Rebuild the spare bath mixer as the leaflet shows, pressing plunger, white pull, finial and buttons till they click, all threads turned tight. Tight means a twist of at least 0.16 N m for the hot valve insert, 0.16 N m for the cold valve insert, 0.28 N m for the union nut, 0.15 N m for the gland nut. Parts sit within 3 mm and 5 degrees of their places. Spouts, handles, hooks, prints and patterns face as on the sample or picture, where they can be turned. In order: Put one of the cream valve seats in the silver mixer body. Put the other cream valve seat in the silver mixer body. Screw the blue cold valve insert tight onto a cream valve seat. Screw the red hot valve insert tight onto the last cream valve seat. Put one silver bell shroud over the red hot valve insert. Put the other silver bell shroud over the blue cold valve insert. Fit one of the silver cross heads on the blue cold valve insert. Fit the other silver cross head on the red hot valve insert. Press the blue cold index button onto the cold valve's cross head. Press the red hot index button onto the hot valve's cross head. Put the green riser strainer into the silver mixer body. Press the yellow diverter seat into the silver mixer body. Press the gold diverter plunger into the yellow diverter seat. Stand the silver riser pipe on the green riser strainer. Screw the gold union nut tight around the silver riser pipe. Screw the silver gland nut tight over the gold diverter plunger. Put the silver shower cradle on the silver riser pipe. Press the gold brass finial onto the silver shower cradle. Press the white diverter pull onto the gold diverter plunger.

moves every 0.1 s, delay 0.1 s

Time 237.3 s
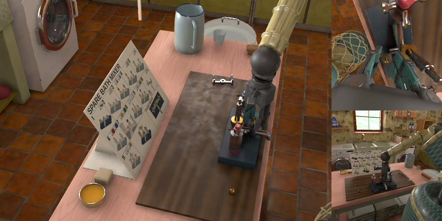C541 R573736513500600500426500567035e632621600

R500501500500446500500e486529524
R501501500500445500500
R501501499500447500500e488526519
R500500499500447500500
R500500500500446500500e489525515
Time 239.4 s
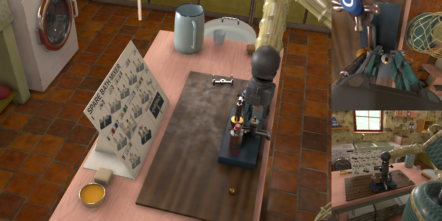C541 R573737513500600499588500452035e615663625

hold
hold
hold
hold
R500499500500522500500e502494498
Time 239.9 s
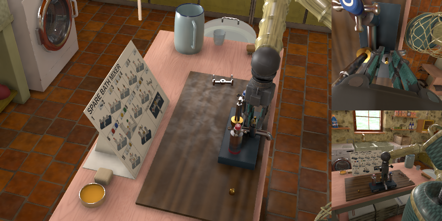C541 R573737513500600499588500452023e614663625

R500500500500545500500
R500500500501553500500e506482494
R500500500501554500500
R500500500500554500500e506482493
R500500500500553500500
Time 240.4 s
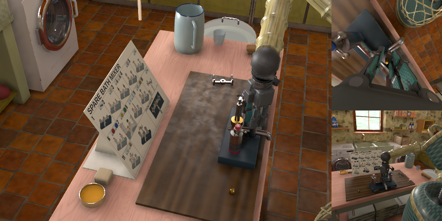C541 R573737513500600499525499403023e617656622

R500500500500554500500e507481491
R500500500500554500500
R500500500500554500500e508479489
R500500500500554500500
R500500500500554500500e508478487
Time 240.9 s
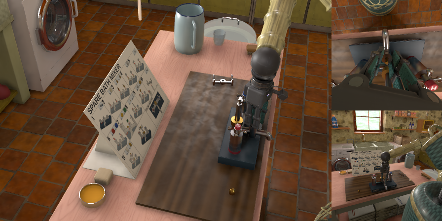C541 R573737513500600499431500427023e621645618

R500500500501554500500
R500500500500554500500e510476484
R500500500500554500500
R500500500500554499500e511475480
R500500500500554499500e511475479
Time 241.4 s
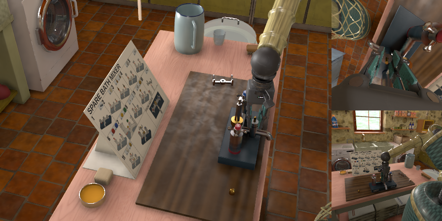C541 R573737513500600499402500519023e627632610

R500500500501554500500
R500500500501554500500e513472473
R500500500500553499500
R500500500500553500500
R500500500501554500500e516471462
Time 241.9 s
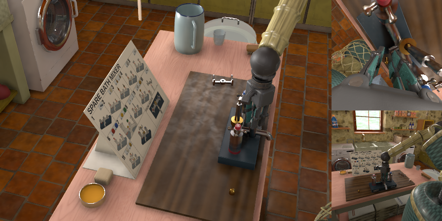C541 R573737513500600498464502593023e634618597

R500500499501554500500
R500500500501554500500e517474458
R500500500501554500500
R500500500501554500500
R500500500501550500500e515481454
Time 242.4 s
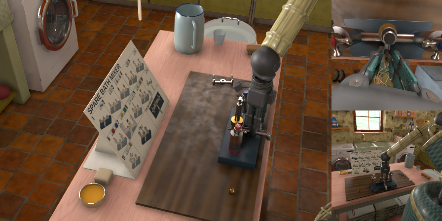C541 R573737513500600499560501580023e643604576

R500500500501531500500
hold
hold
R500499500500500500500
R500499500500500500511
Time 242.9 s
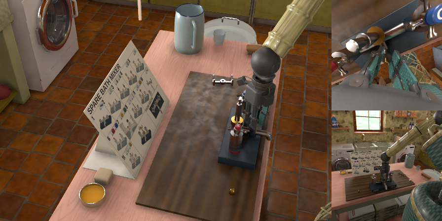C541 R573737513500600499585501552023e647599564

hold
hold
hold
R500500499500496500500
R500501499500477500500
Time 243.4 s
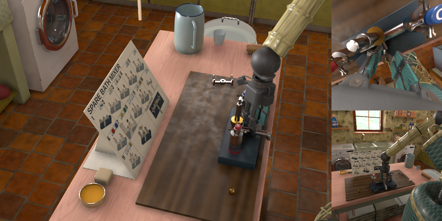C541 R573737513500600499585501553034e647599564

R500501500500458499500
R500500501500448499500e482522547
R500500500500446500500
R500500499500446501500e483526544
R500500499500447500500
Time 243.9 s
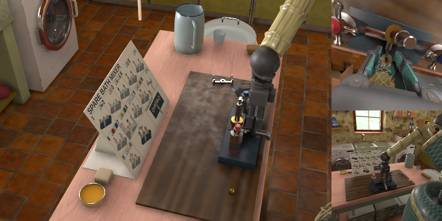C541 R573737513500600499519501598034e640607581

R500500500500446500500e482529539
R500500500500447500500
R501500500500447500500e485529531
R500500499500446500500
R499501500500446500500e485530525
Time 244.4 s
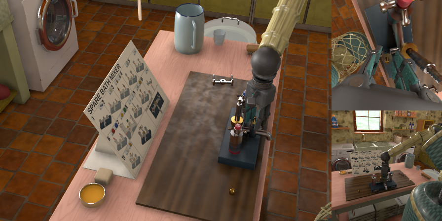C541 R573737513500600500427500568034e632622601

R500501500500447500500
R501500500500446500500e488527520
R500500499500446500500
R500501499500446500500e488526516
R500500499500446500500
